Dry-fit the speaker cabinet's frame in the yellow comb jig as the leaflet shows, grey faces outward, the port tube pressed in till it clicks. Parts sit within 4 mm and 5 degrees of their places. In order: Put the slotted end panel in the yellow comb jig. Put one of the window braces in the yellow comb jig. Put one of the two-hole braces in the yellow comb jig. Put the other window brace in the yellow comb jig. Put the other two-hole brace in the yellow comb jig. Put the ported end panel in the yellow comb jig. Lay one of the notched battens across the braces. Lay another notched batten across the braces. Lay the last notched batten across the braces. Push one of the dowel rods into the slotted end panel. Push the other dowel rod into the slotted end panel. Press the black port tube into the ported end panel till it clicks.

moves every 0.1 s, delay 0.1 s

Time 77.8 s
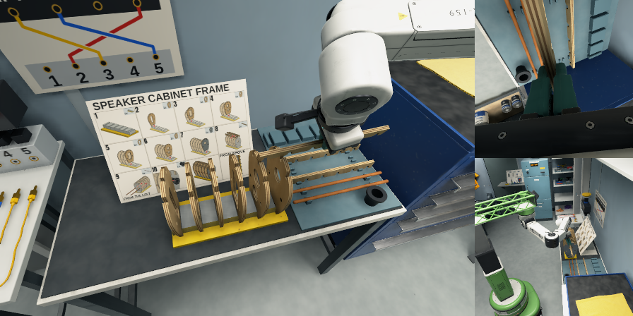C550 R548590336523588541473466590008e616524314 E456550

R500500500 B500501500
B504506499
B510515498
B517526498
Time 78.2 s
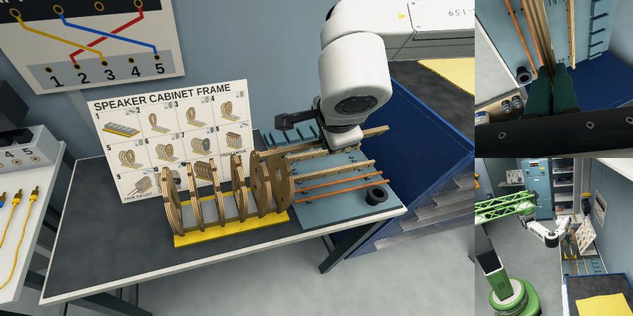C550 R548590336523588540473466590008e616524314 E456550

B523535497
B528542495
B532548495
B533551495
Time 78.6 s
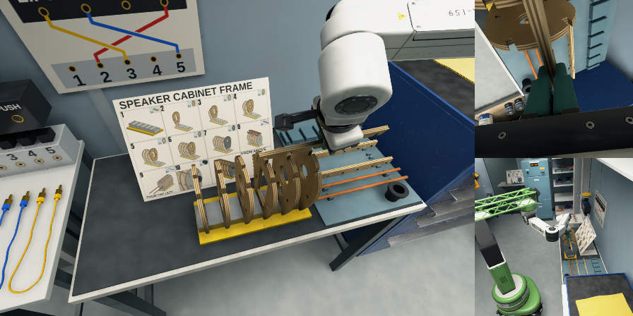C550 R548590336523588540473466590008e618524315 E456550

B533550495
B532548495
B528543496
B523536497
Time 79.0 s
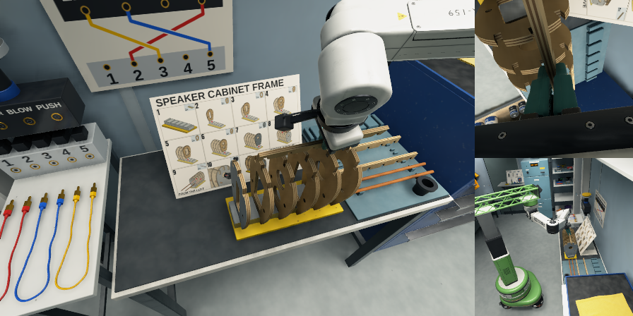C550 R548590336523588540473466590008e618524314 E456550

B517527497
B511516498
hold
hold
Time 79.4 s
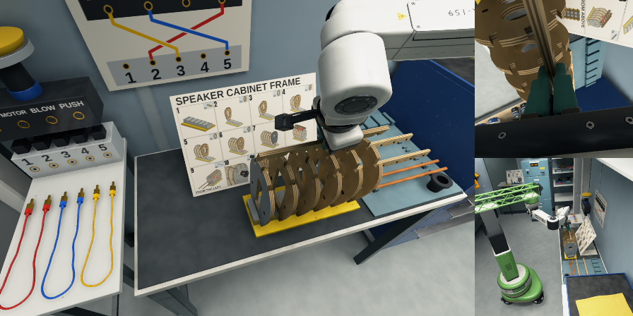C550 R548590336524588540473466590008e616524314 E456550

hold
hold
hold
R500502499 B500500500
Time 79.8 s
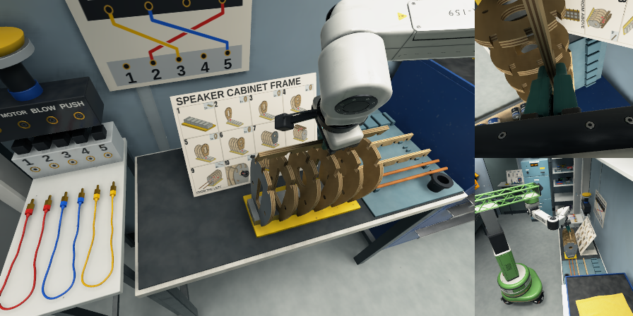C550 R548590336523588540473466590008e616524314 E456550

R499505499
R498507498
R499507499
R500509499
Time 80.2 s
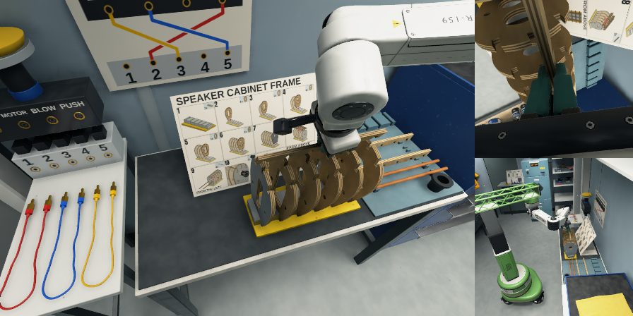C550 R547592336523588541473466590008e615526314 E456550

R500511499
R500512500
R500511500
R501508498
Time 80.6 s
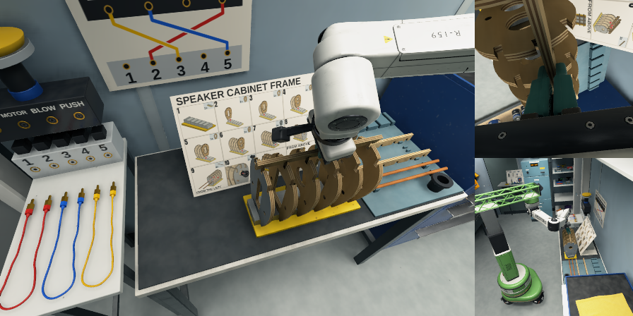C550 R547597336523588540473466590008e615528315 E456550

R500504497
R501502496
R501501496499500499500
R501500497494500498500
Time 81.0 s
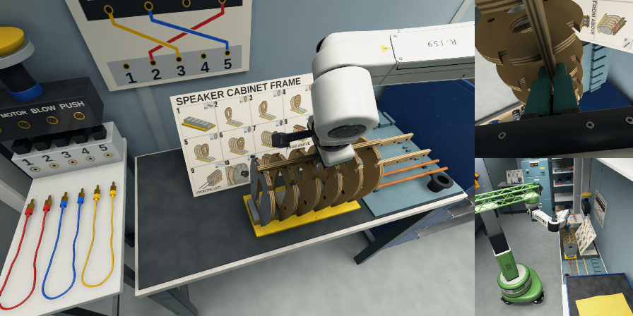C550 R548599335524588541473466590008e615530315 E456550

R500501499487500496500
R500501500484500496500
R500501499484500496500
R500501499486500496500
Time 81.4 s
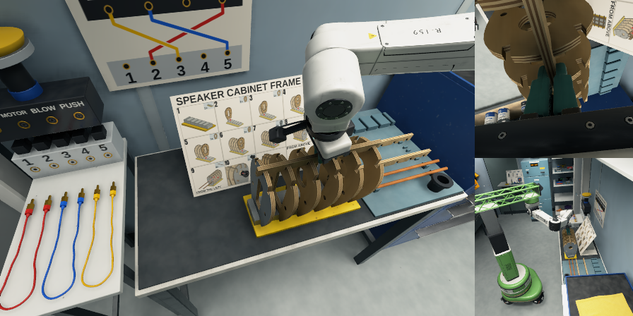C550 R548600334528593524472484595008e613529317 E456550

R500502500487500496500e489497508
R500504501e492492506
R500505501e494493504
R500505501500500500500e497497502
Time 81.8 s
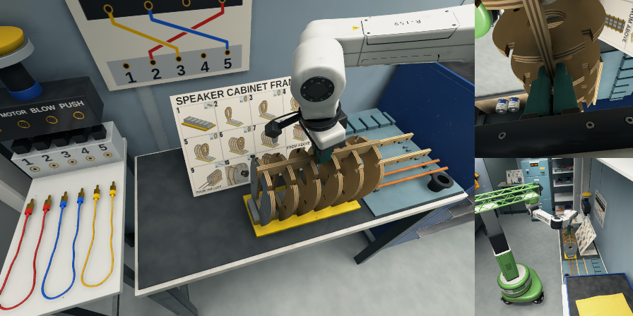C550 R548601335533594510471499596008e609528320 E456550

R500506501
hold
R500501500
hold
hold
R500501499500500500518
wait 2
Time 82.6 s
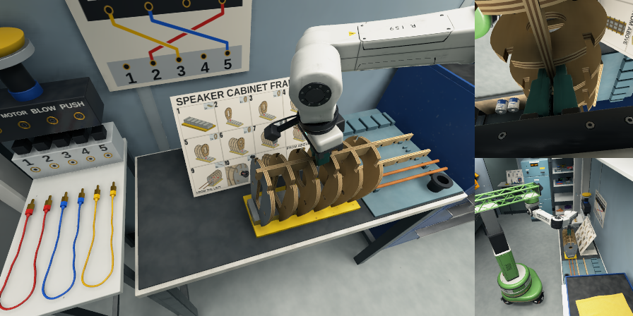C550 R548603335533594510471500596008e608527320 E456550

hold
R500500500
hold
hold
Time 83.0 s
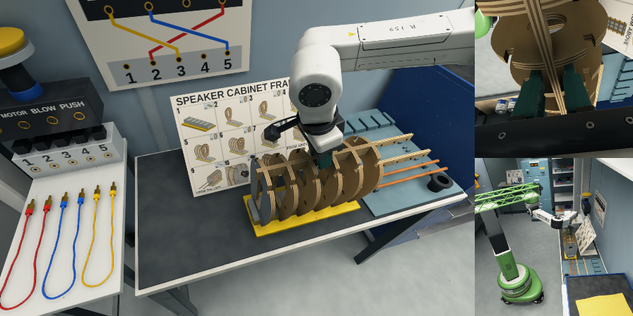C550 R548603335533594510471500596026e608527320 E456550

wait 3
R500493500
R501485500
R506475504
R512469509
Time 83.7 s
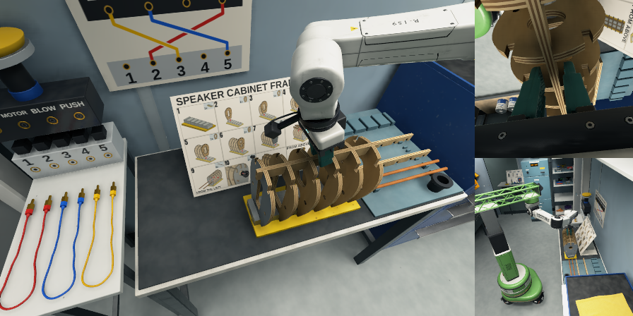C550 R548600335533594510471500596026e608525320 E456550

R525479518
R537493527
R544500532
R544501532e520500480
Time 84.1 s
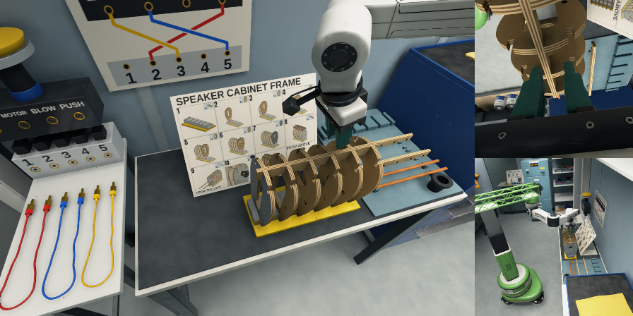C550 R558592342533594510471500596026e616518313 E456550

R544501532e517501482
R544501532e514500484
R544500532e511500487
R544500532e509503490
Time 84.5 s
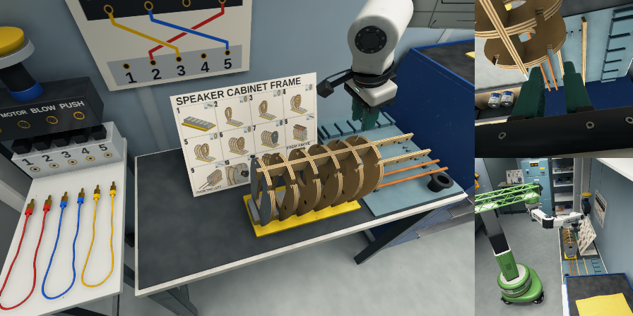C550 R576592356532594509471500596026e624518305 E456550

R544501531
R544502531
R543502532
R543502532
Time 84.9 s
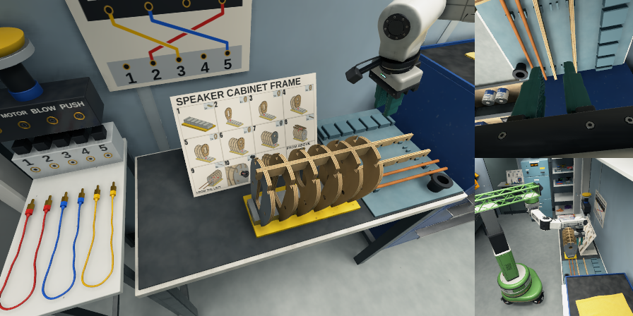C550 R595593370532594509471500596026e627519302 E456550

R542506531501500499500
R540513530
R534525526
R528536521
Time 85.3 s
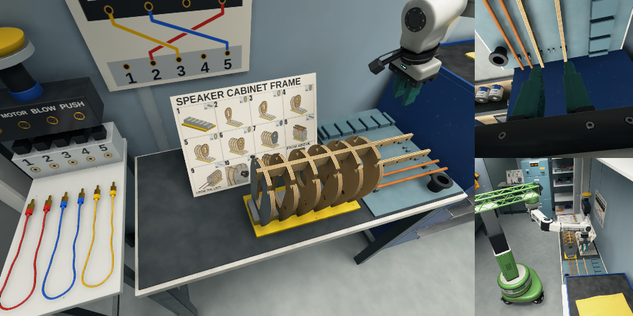C550 R613596384533594509472500596026e625523304 E456550

R517546514
R508552507
R501554502
R498554500e491535503
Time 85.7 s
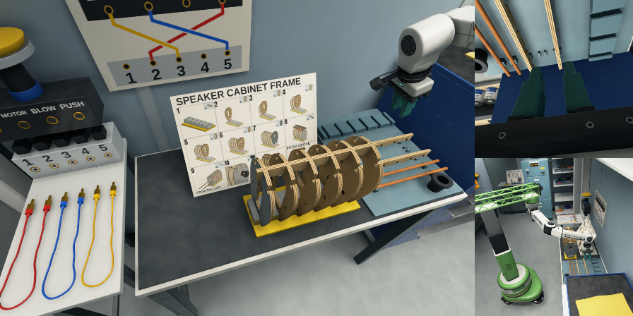C550 R622614391533594509472500596026e622535308 E456550

R497551500
R497545499
R498533499
R499521500
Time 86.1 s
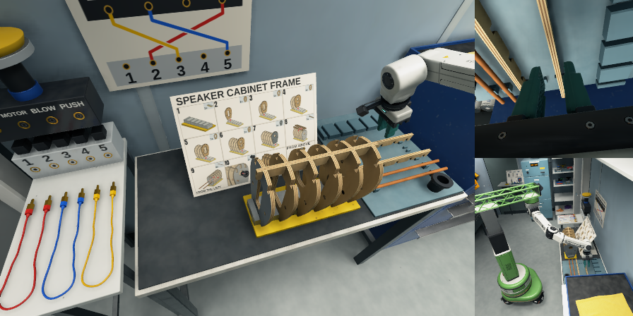C550 R622635391533594510472500596026e617548310 E456550

R500509500
hold
hold
R500504500
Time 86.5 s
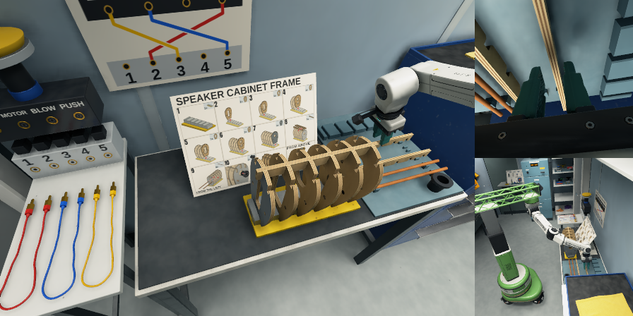C550 R621641391533594510471500596026e615552310 E456550

R499508500
R499512500
R499514500
R499513500
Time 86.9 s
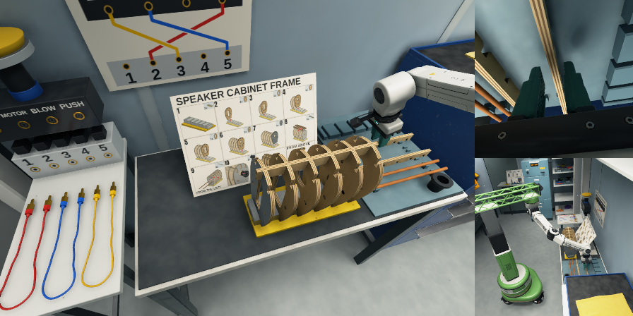C550 R621645391533594510472500596026e614553311 E456550

R499510500
R500505500
hold
hold
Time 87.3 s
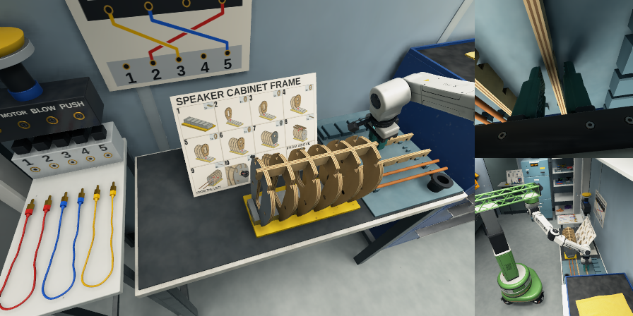C550 R621649391533594510471500596026e612556312 E456550

R500499500500501500474
hold
R500499500500500500500
R500500500
hold
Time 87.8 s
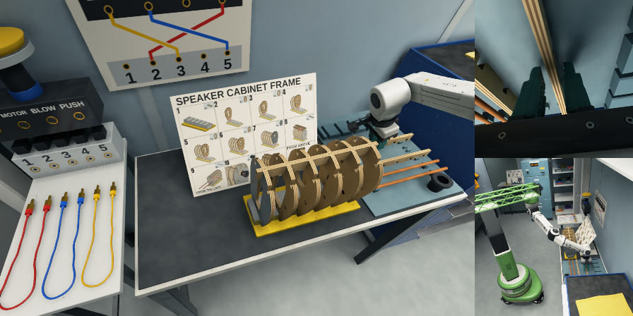C550 R621649391533594510472500596021e612556312 E456550

hold
hold
hold
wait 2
R500493500
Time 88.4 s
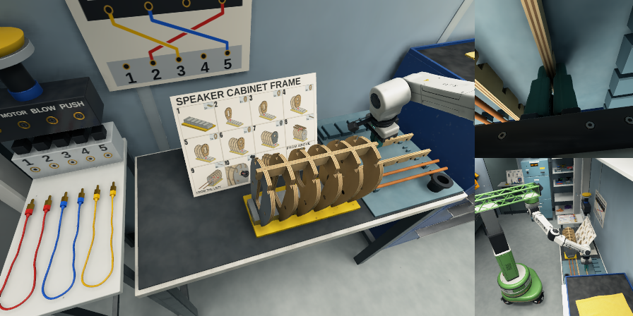C550 R621649391533594510472500596008e612556312 E456550

R500485500
R500473500
R500464499
R501455498
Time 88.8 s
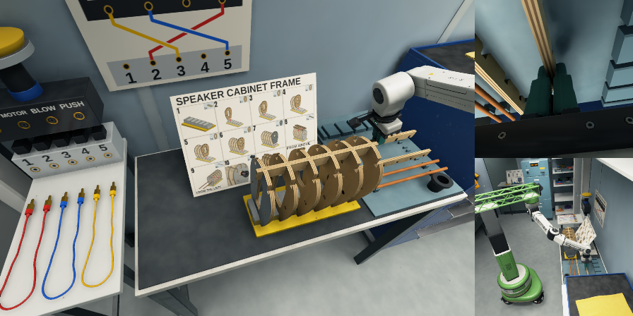C550 R621643391533594510472500596008e614552311 E456550

R502450496
R502447496
R501446496
R500446495e512472490
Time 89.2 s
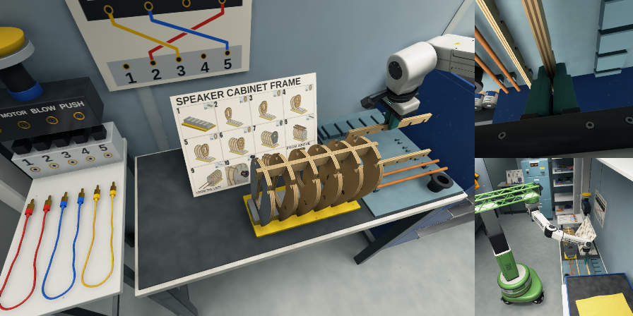C550 R621622389533594510472499596008e621539308 E456550

R499447494e511473490
R491451490e508472490
R480455487e506471491
R468470481e504478493
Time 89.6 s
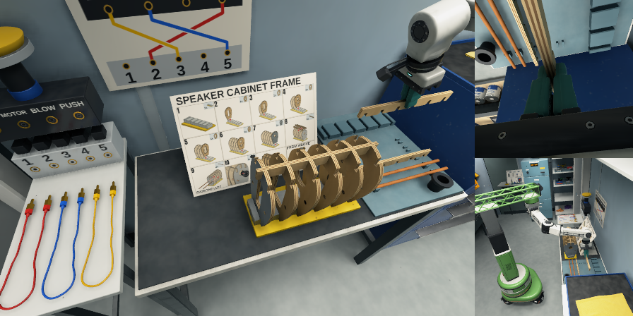C550 R620600386533594510472499596008e626527304 E456550

R459483478
R454495476
R452501476
R452503476
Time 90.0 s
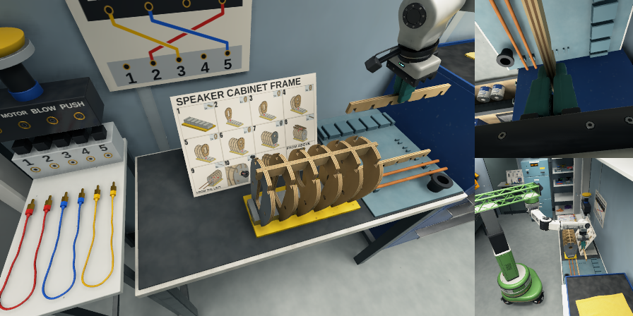C550 R604591377533594510472500596008e627520302 E456550

R452503475
R451503475
R451503476
R452503476499500501500e487505515
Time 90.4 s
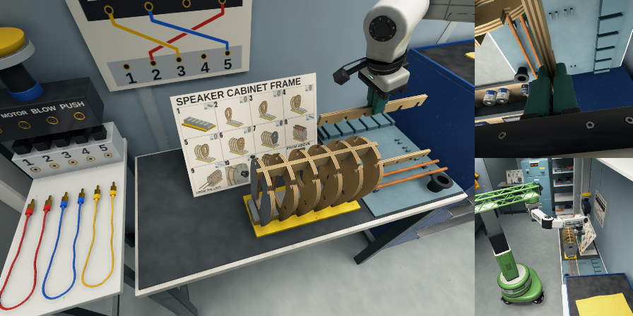C550 R583592366533594510472500596008e623518306 E456550

R452503476e483507518
R452503476e481506519
R453503476
R456503477
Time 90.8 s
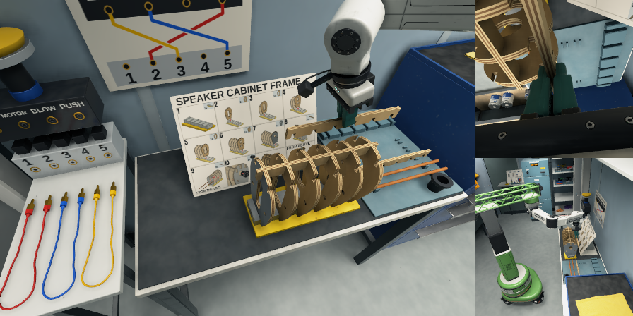C550 R563594356533594510472500596008e616520314 E456550

R460502479
R470502485
R482501490
R492500495
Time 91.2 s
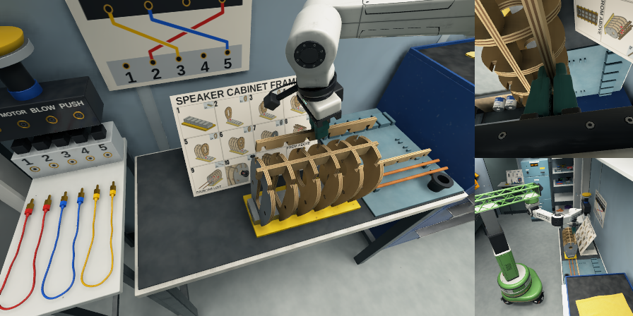C550 R546594347533594510472500596008e605521322 E456550

hold
hold
hold
R500507501
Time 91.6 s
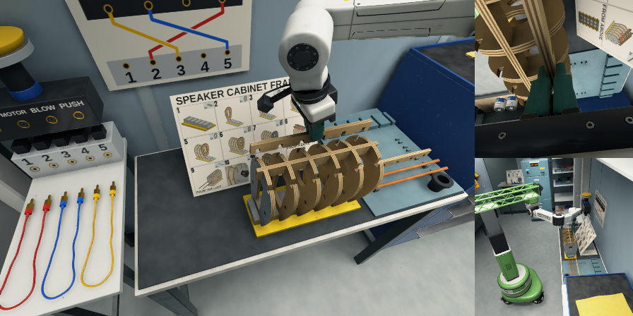C550 R544595346533594510472500596008e604522323 E456550

R500514501
R500516500
R501513499
R501510498
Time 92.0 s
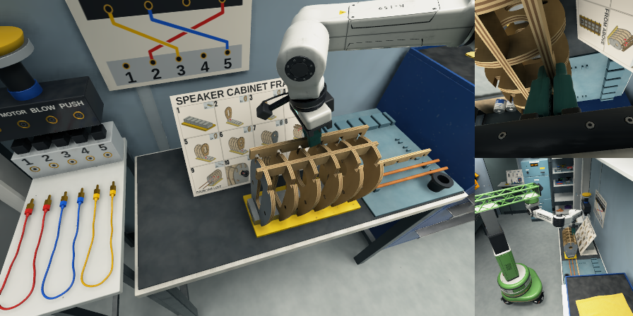C550 R544600346533594509472500596008e603524323 E456550

R500505498
R500501497
R501500497
R501501497
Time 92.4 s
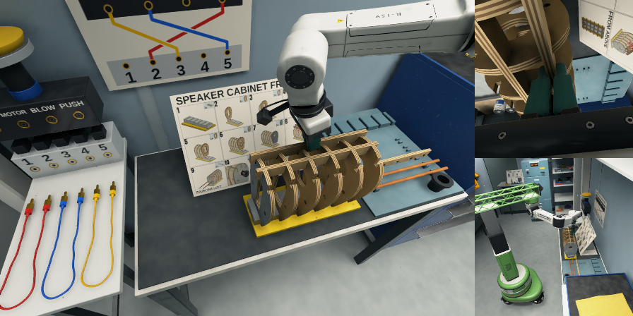C550 R544602345533594510472500596008e603526323 E456550

R501502499
R500504499
R500507500
R500509501
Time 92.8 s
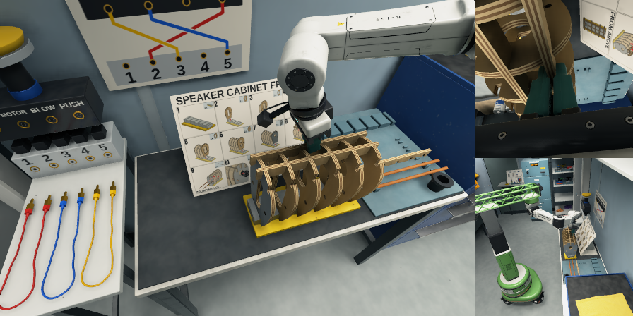C550 R545604345533594510472500596008e604527323 E456550

R500510501
hold
R499502500
Re502505499
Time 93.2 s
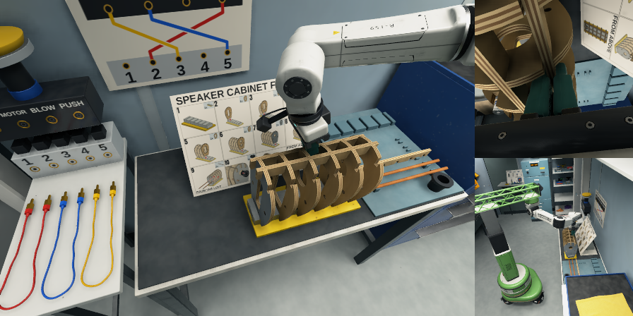C550 R545607345533594510472500596008e603529323 E456550

R500500500
hold
R500500500500500501518
hold
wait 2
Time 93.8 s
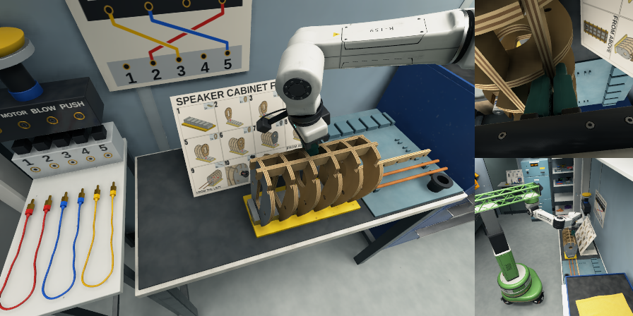C550 R545607345533594510471500596008e603530323 E456550

hold
hold
hold
hold
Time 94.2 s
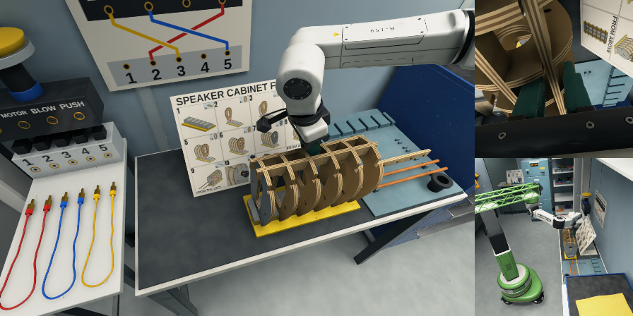C550 R545607345533594510472500596026e603530323 E456550

R500493500
R500485500
R500472500
R504463501
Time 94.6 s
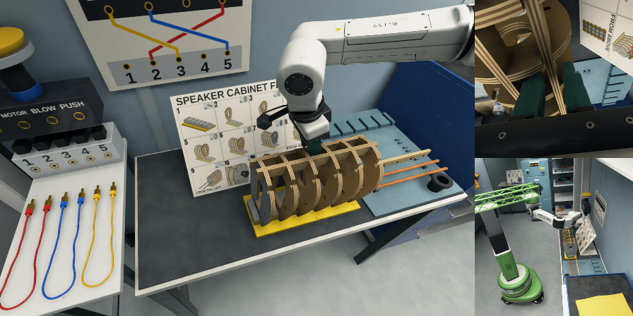C550 R545604345532594510472500596026e604528323 E456550

R519468506
R536481511
R547493514
R551499515e533497471
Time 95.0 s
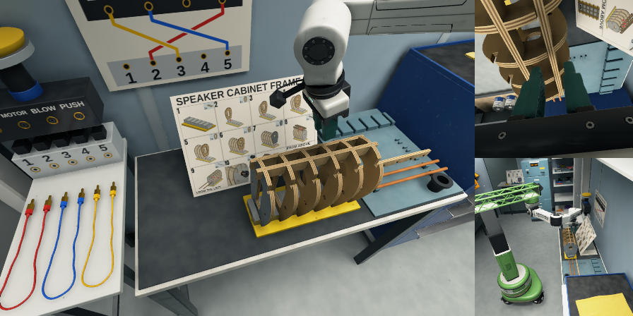C550 R552592348532594510472500596026e610520318 E456550

R552501516e529500472
R551501516e526500473
R551501516501500499500
R552501516
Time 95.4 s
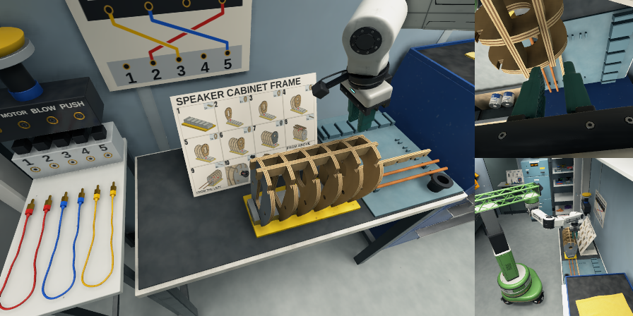C550 R574592355532594509472500596026e623519306 E456550

R551501516
R551501515
R551501515
R551502515
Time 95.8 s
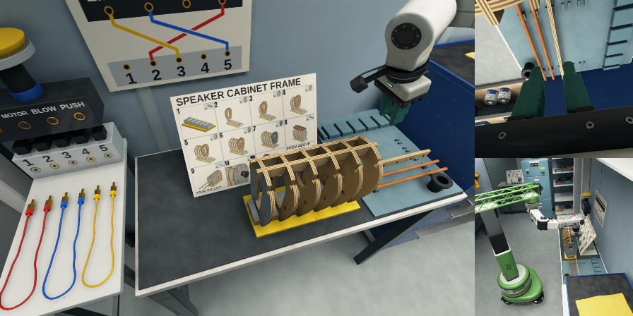C550 R596593362533594510472500596026e631518296 E456550

R550507515
R548514514e507514490
R541526512e505523494
R532537510e502527500
